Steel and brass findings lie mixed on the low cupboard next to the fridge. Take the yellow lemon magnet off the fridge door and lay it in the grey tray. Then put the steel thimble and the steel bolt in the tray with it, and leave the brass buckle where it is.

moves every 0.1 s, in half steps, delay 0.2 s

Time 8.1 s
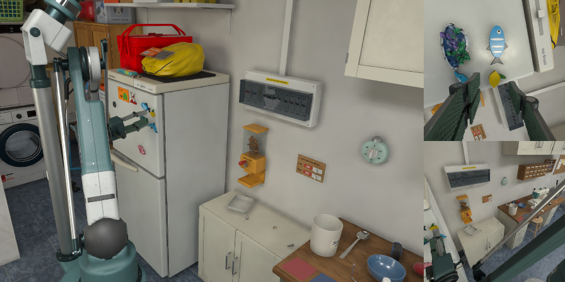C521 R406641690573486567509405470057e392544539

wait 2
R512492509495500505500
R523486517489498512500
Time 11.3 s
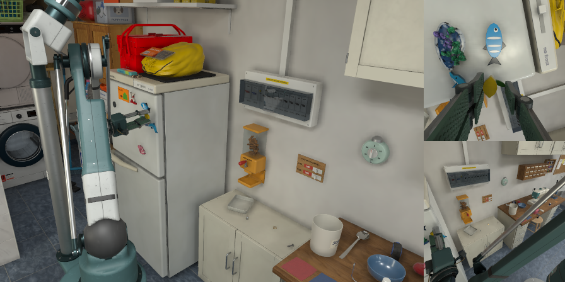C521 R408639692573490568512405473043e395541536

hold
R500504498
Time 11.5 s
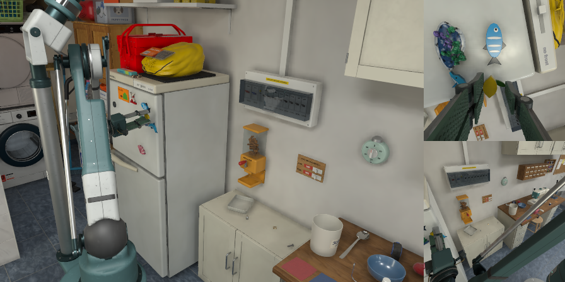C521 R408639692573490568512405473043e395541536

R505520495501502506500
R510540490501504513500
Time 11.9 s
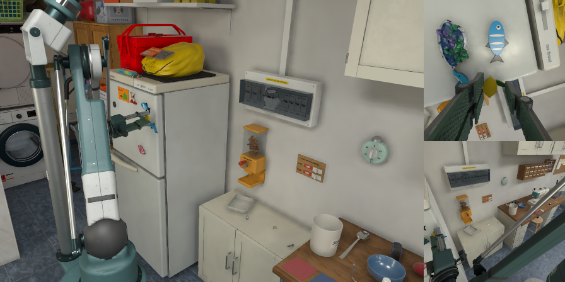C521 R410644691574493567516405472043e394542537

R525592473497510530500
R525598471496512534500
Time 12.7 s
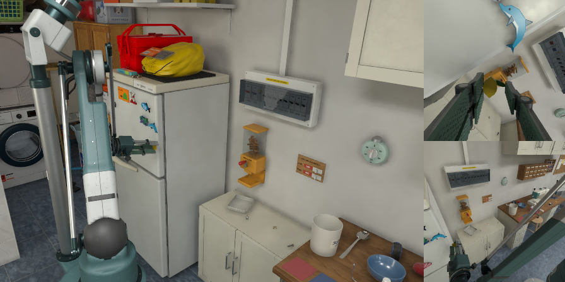C521 R423688679578529555554424464043e395548546

R548592486498512536500
R552590489497510538500
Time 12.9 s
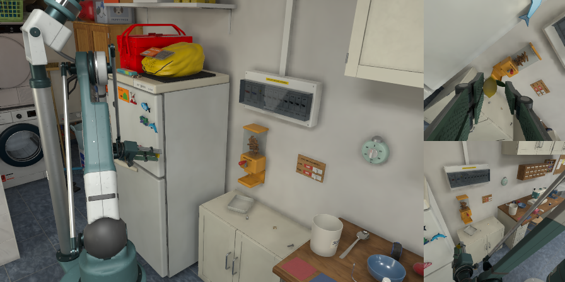C521 R427696677577536553560429462043e397550549

R559588493498510536500
R561586495498508534500
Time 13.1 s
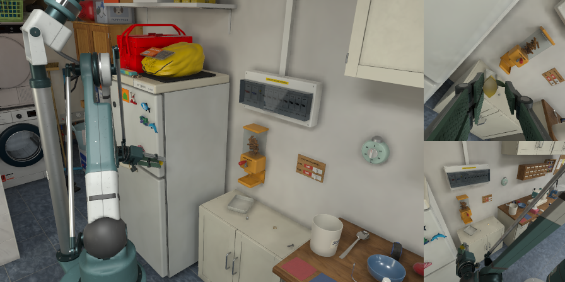C521 R433707676573546550567438459043e400551552

R564584500499508533500
R567578503499508533500
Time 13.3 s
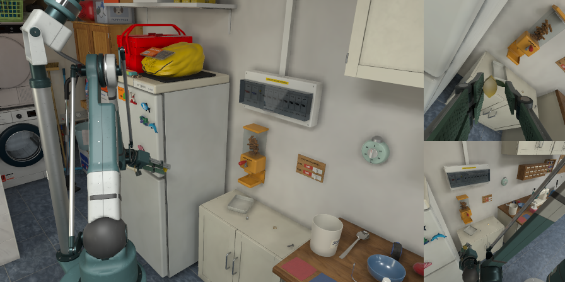C521 R440717676569555548573447457043e405553555

R570576506499508533500
R574574509499508531500
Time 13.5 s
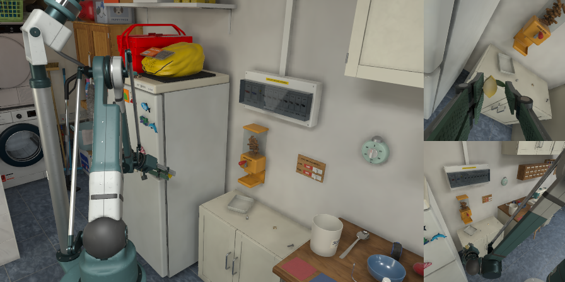C521 R447726676563562546577455454043e411555558

R575570511499506531500
R577568513499506531500
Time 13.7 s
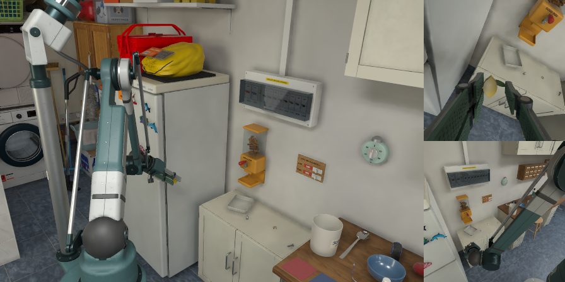C521 R456734677557569544580465452043e418557562

R579566514502508529500
R581566514502508529500
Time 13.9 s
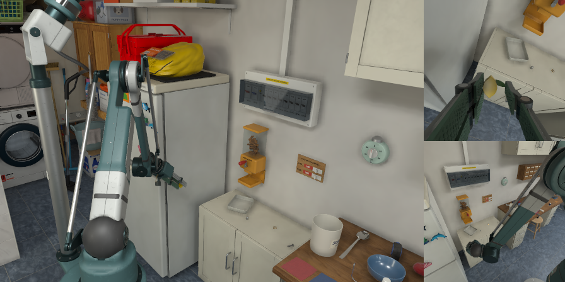C521 R464742679550575543582474450043e425560565

R580564516502506529500
R582562519500506529500
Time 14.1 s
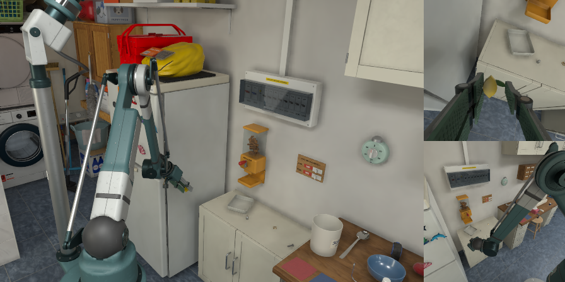C521 R473750680543580542583483447043e434564568

R585558523500508529500
R586554526502508527500
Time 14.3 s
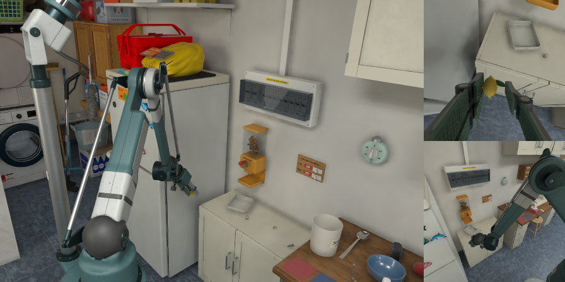C521 R482757682535584542583493445043e442568571

R586550528501506521500
R587546530501504515500
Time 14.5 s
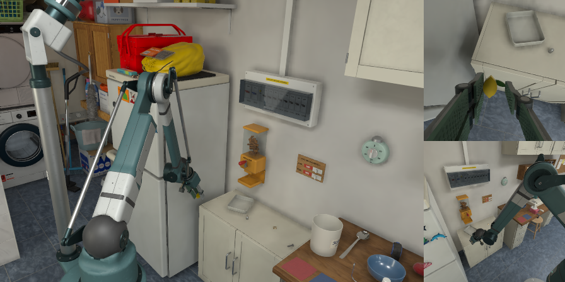C521 R492763685527587541581502442043e452573573

R590542535
R592536537502500502500
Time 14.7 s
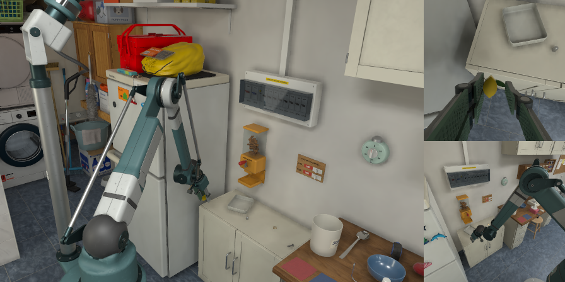C521 R504769690521589540580508441043e460578576

R591532541
R591528543
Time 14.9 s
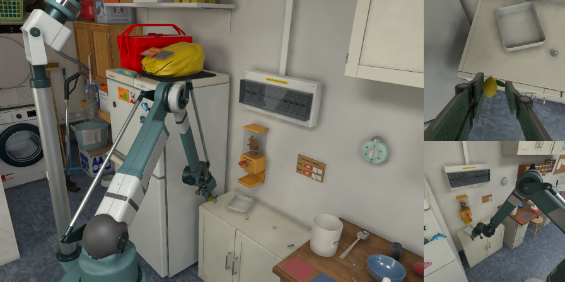C521 R512772693520589540580509441043e466584578

R590526545502502498500
R592524546
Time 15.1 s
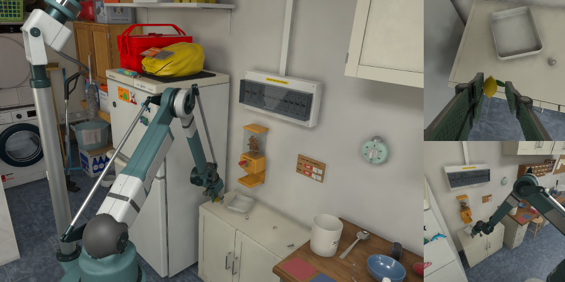C521 R525777699520590540580509441043e472590580

R592522548
R590522547502500498500
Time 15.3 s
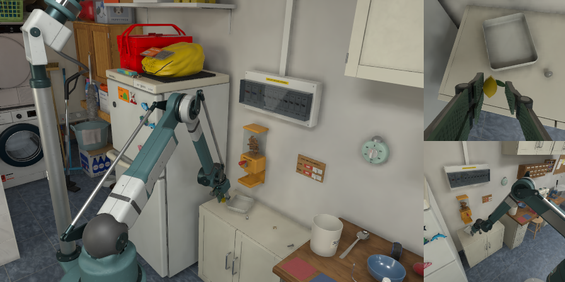C521 R533779703519590540580510440043e477596581

R581526541
R566528535502502498500
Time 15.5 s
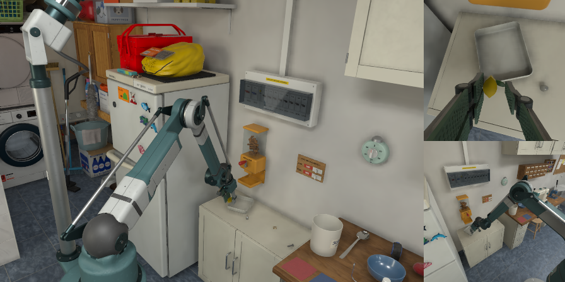C521 R545782709518590540580510440043e482603582

R541536528496502499500
R522544521489500504500
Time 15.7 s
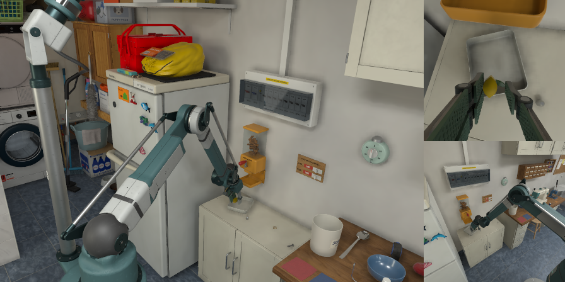C521 R551784712518590540579510440043e486609584

R509546516487500503500
R506540512489500504500
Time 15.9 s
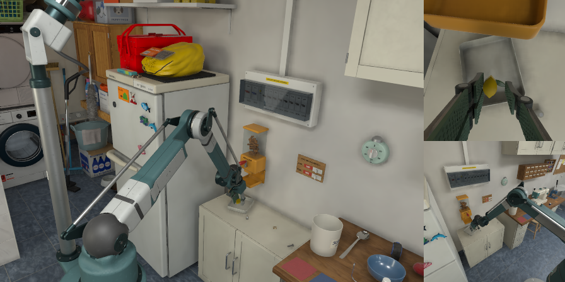C521 R554789714517592536579509440043e488616586

R501530506
R501520504498500502511
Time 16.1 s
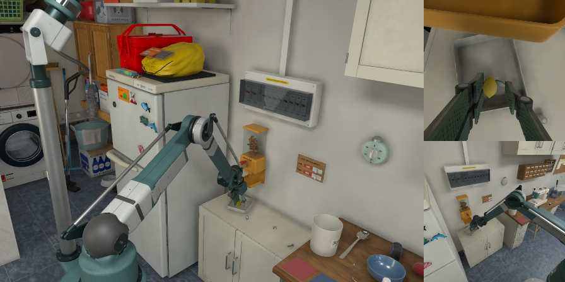C521 R554794716515594532579508439043e489622588

hold
hold
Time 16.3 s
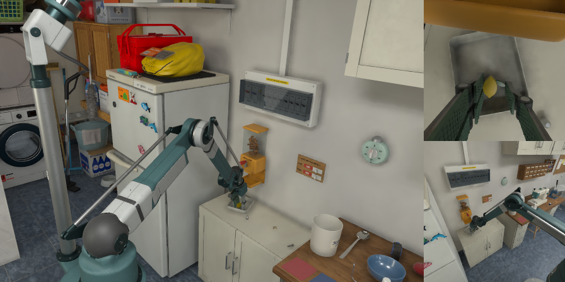C521 R554796716515594531579508439043e489624588

hold
hold
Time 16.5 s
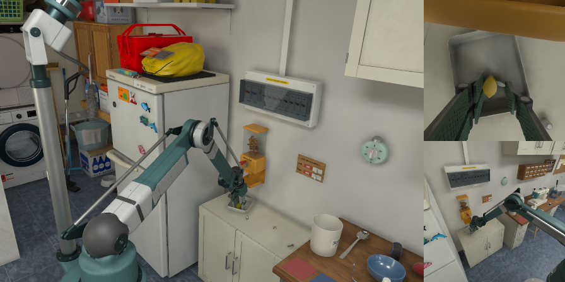C521 R554797716514594531579508439048e489625588

hold
hold
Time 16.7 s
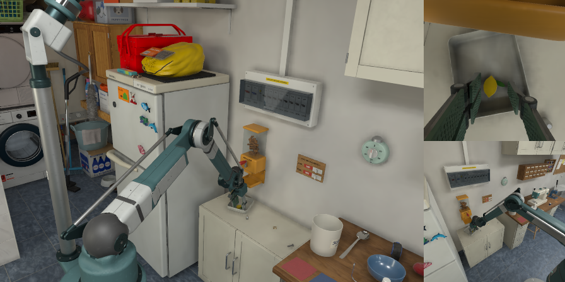C521 R554797716515594531579508439054e489625588

hold
R499480496507504497500
R496460489511506496500
R497448479515508495500
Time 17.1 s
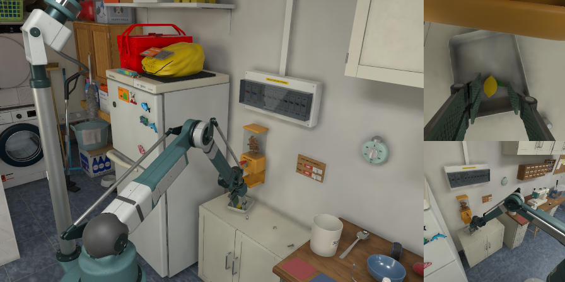C521 R554796716515594531579508439054e489622588

R502452472520510494493
R508462457525512491500
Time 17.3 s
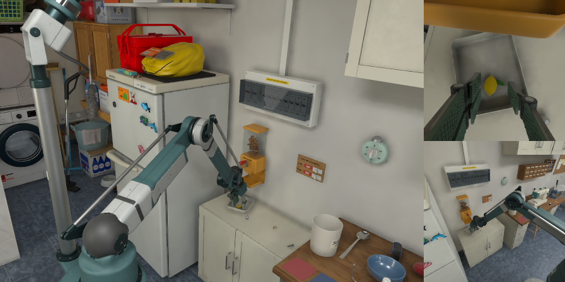C521 R554791714517592536577510437054e488615586

R515478442527514492487
R520492429528516492500
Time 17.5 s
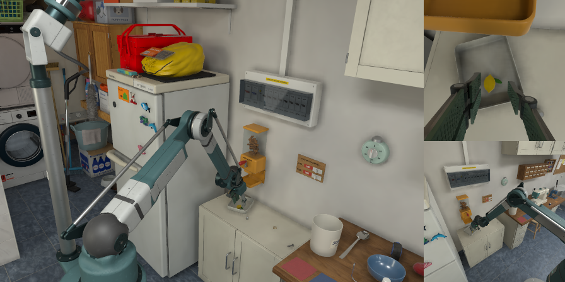C521 R554785711522588543575513435054e488608583

R525504419527516492478
R525516419523514491500
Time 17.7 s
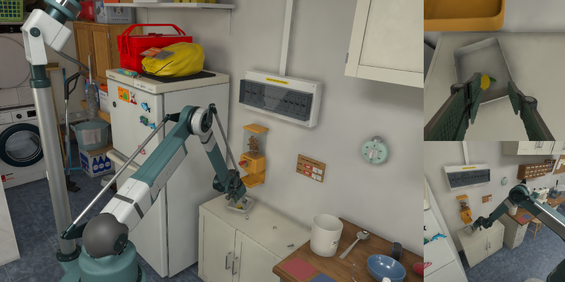C521 R557784701529580553571519432045e489605580

R523520427518510494500
R519518445513508497500
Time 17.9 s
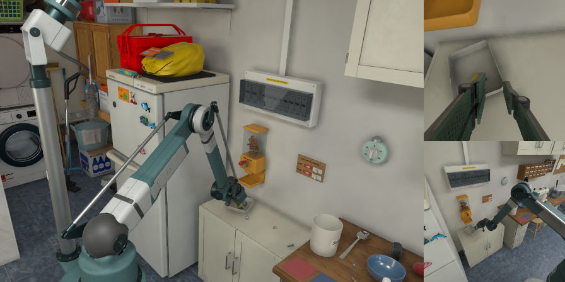C521 R559785692535573559568524430032e492604578

R513514462507506497500
R506510483
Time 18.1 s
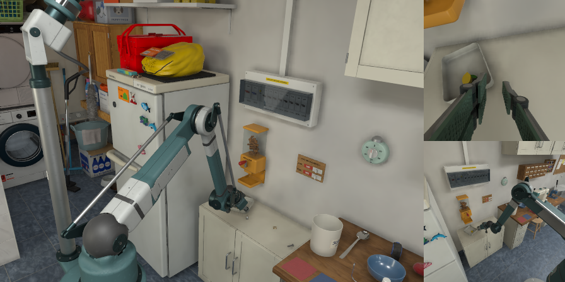C521 R561787685537569563566528430032e495606577

R503506497498502500500
hold
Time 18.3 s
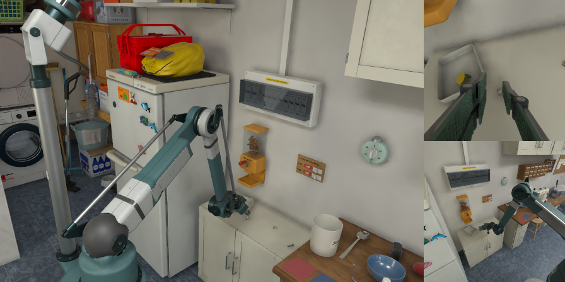C521 R562788683539567563566528430032e496607577

R500500500
R502502500
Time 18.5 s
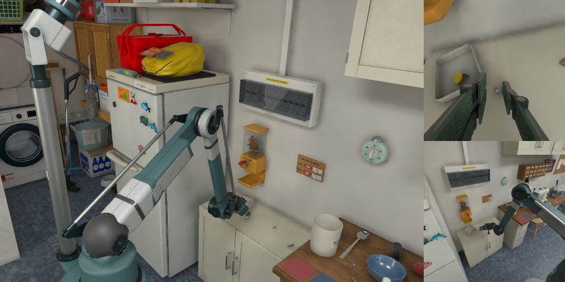C521 R562788683539567563565528430032e496607577

R505514507
R509528512
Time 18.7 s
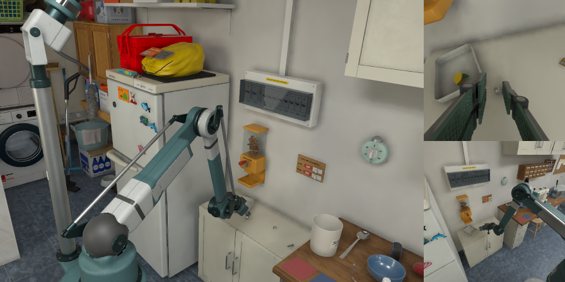C521 R562788683539568562565527429032e496607577

R511532515498500502500
R509528512
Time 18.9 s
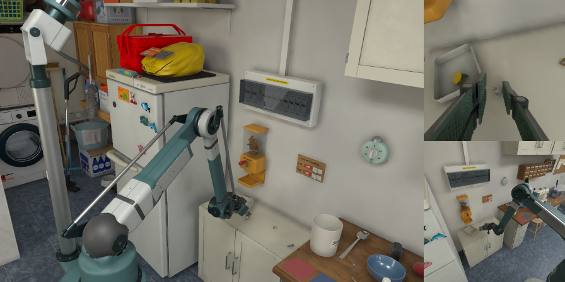C521 R563790684539568562565527429032e497610578

R506524510
R505518507
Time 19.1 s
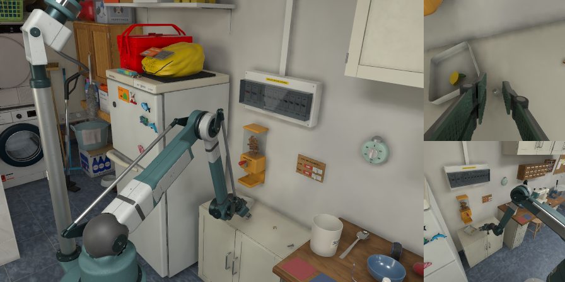C521 R564794686539569562565527429032e497613579

R503510505
hold
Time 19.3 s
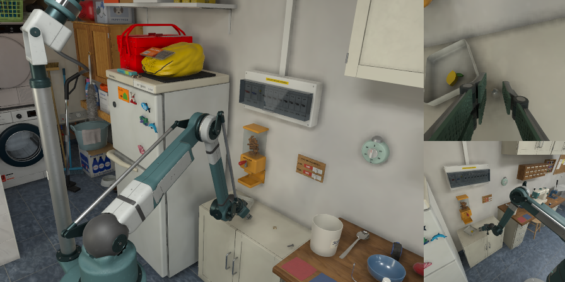C521 R565796687539569562565527429032e498615580

hold
R500500500500500500479
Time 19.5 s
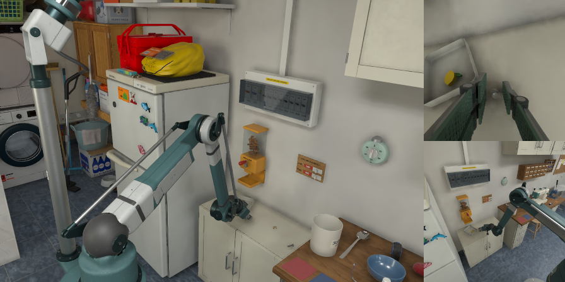C521 R565797687539569562565527429032e498616580

hold
hold
hold
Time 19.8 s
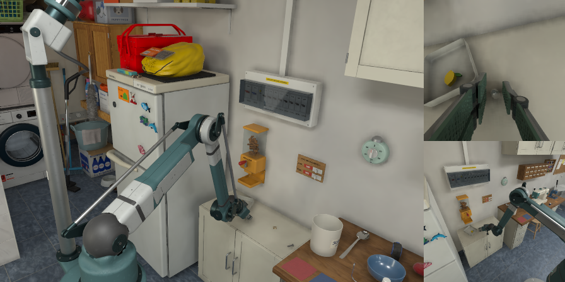C521 R565797687539569562565527429032e498616580

hold
hold
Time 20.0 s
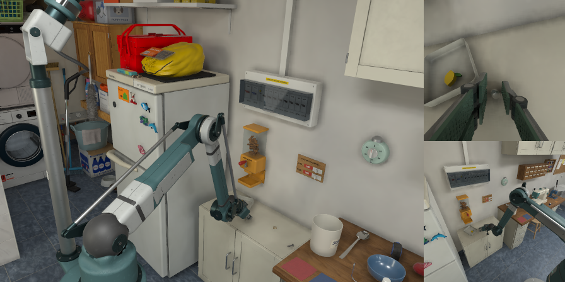C521 R565797687539569562565527429016e498616580

hold
hold
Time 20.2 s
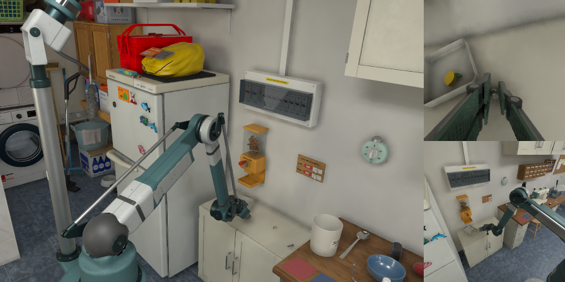C521 R565797687539569562565527429015e498616580

R500488500
R500472500
R500462500
